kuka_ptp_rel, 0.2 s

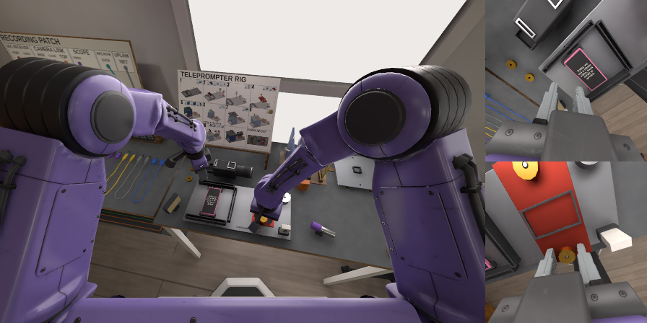R joints 134 -13 24 119 -29 -19 84, 369 -76 887, 0 0 -100, -35 -94 0, 37. L joints 134 -12 5 96 19 -44 -47, 519 158 957, -1 1 -100, -91 -43 0, 29. Torso joints 820. Base. Head 0 52. Camera 126 0 1530, 62 0 -78, 0 -100 0

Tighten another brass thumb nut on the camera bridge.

R: PTP_REL {A1 -2.15, A2 4.12, A3 1.59, A4 -0.22, A5 -9.88, A6 -3.29, A7 -12.61}
L: PTP_REL {A1 -0.12, A2 -0.03, A3 -0.02, A4 -0.12, A5 0.00, A6 -0.01, A7 0.02}
